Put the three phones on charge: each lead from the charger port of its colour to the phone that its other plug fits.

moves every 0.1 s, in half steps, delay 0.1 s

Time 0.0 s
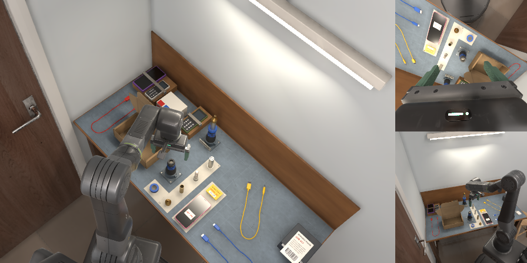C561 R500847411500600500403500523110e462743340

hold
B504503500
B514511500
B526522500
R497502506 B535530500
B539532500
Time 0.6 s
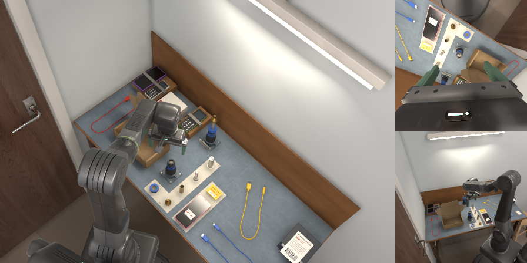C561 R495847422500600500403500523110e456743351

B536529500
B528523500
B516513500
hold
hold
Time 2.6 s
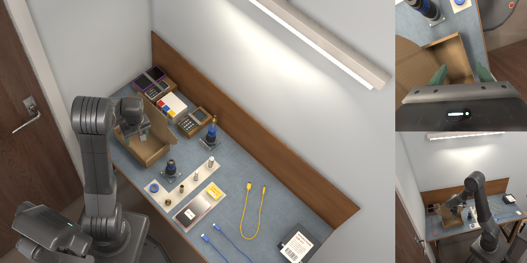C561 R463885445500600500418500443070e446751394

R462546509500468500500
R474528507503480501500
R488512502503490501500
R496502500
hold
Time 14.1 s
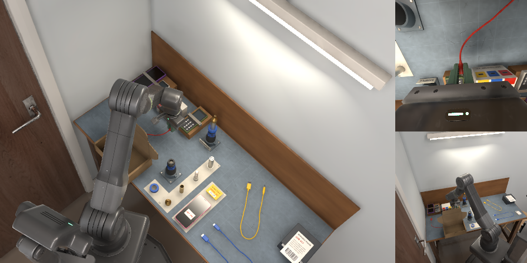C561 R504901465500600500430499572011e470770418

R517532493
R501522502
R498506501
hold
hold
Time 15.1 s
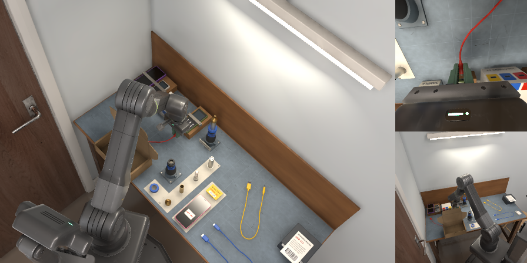C561 R506905464500600500430500572011e472772420

hold
R497498499
hold
hold
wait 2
R505500504
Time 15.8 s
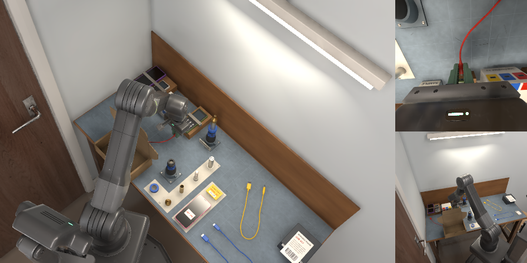C561 R506905465500600500430500572011e472772420

R511500508
R512500510
R512498510
R510498510
R510498510
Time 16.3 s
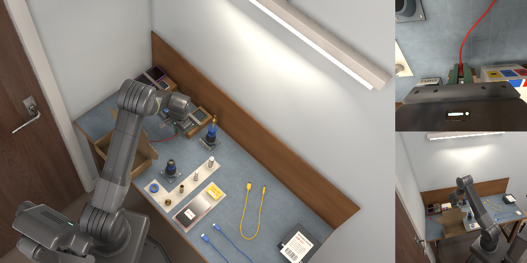C561 R509905467500600500430500572011e474774422

R511498512
R514498513
R516500517
R516500517
R515498515
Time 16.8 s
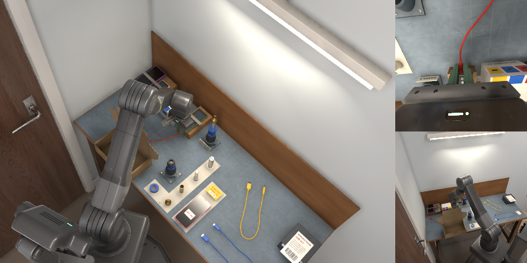C561 R510905468499600498430500572011e475776423

hold
hold
R506498508
R500500500505500497513
R499500498
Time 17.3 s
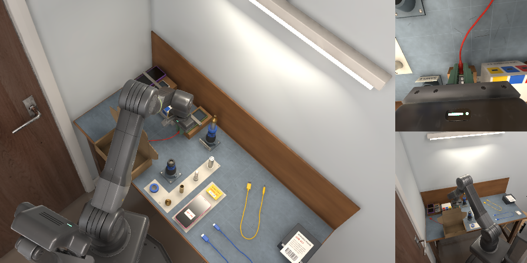C561 R510905468499600499430500572011e475775422

hold
hold
hold
hold
R499492498
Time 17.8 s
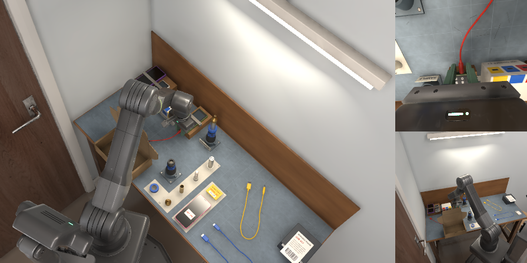C561 R511906468499600500430499572024e475775422

R496472500
R488452507500500500513
R456454532
R422472557
R403486574
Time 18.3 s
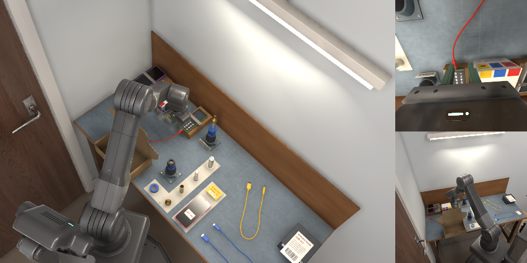C561 R502897475499600500430500572037e467771421

R400494576
R399498574500498500500
R399500574
R399500574
R399500574
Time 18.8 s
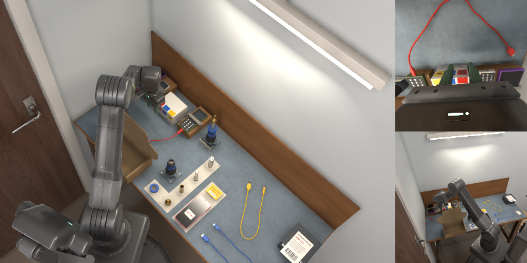C561 R474897496500600499430500571037e452777430

R400502576
R403508574
R417528562
R435546548
R460548530
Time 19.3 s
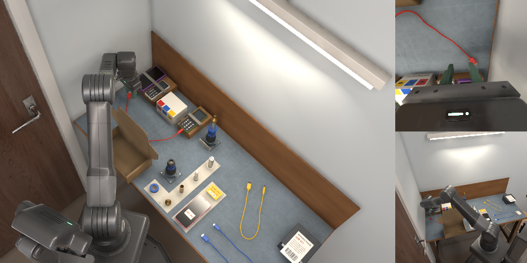C561 R450902515500600499430500571037e439790440

R479536516
R493518504
hold
hold
hold
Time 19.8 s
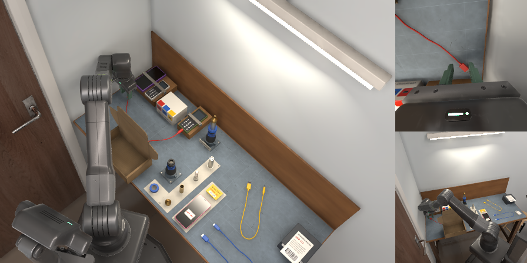C561 R448908517500600500430500571037e437794442

hold
hold
hold
R503498496
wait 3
R504500503504484498493
R506504506504464495500
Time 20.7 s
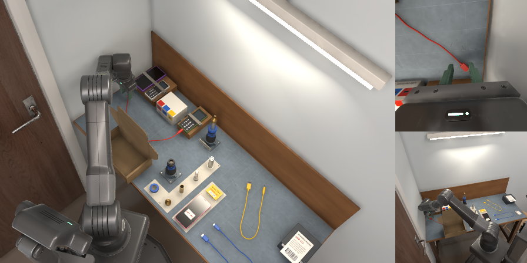C561 R448908517500600500429500570037e438794442

R506506511506444494500
R507510514511432494500
R507514514512434496500
R507518512510442497500
R503526505506464499500
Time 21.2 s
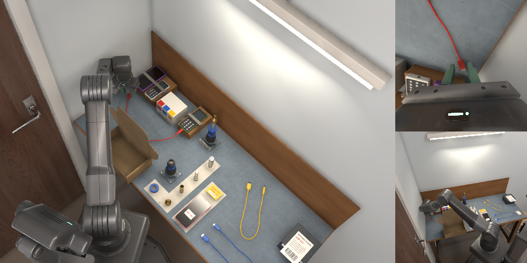C561 R450911521502600509403500523030e438796443

R502530499502488499471
R502520499
hold
hold
hold
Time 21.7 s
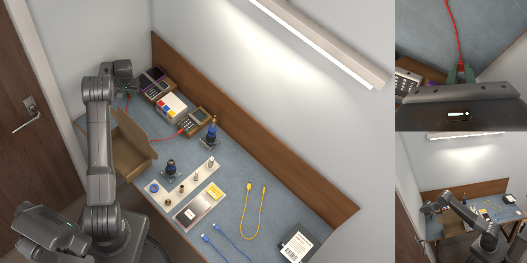C561 R450915521502599511401500513016e438798444

hold
R502510499501500502510
R502510499501500502508
R502510499500502500500
R502510499500502500492
R502510499500502500492
R502510499500502500492
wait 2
R502510499500500500500
hold
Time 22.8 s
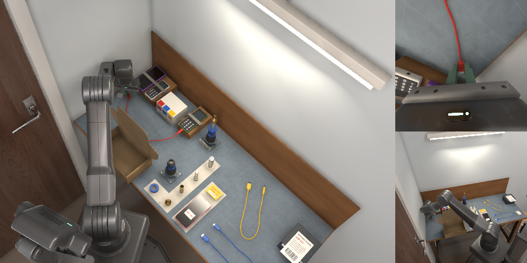C561 R450915521501599511401500513016e438798444

hold
R502510499500500500510
hold
hold
R502510499500502500500
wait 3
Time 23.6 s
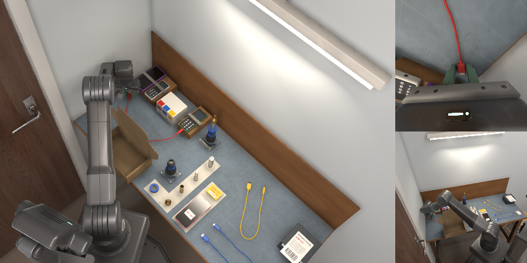C561 R450916521501599511401500513026e438798445

hold
R501498497500500500474
hold
hold
hold
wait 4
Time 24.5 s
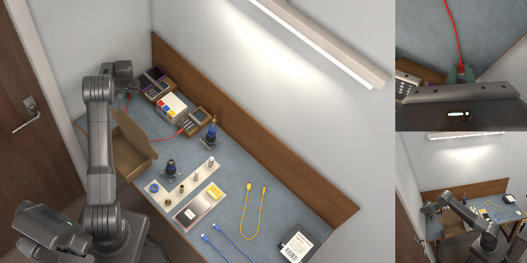C561 R450916521501599510401500513016e438798445

R503474494500506500500
R511448487500514500500
R525422475500524500500
R539416459500532500500
R560434439500540500500
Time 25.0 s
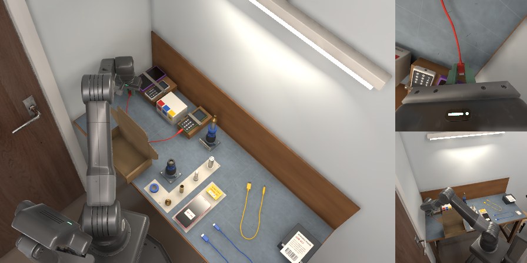C561 R455902516503599510404500530016e441787437

R577466423500544500500
R584488415500546500500
R582498416500544500500
R569512429499538498500
R552526448497530499500
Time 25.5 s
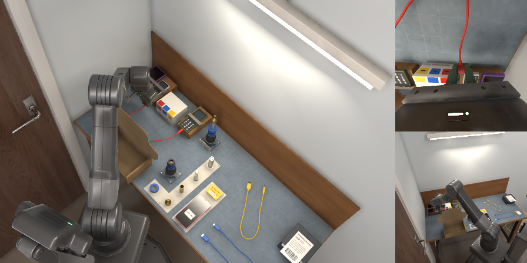C561 R476898495507599509424499565016e451775428

R529534473498520501500
R512532493500510500500
R503518501
R500504500
hold
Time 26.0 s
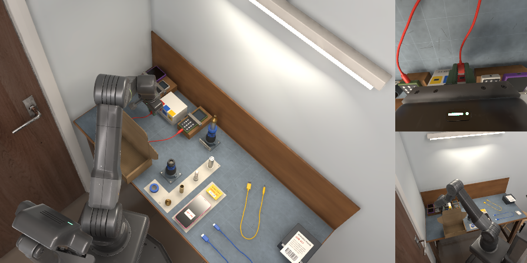C561 R480905492507599507430500572016e453778430

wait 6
R499500498
hold
hold
hold
R505500504
R512500510
R513500511
R511498508
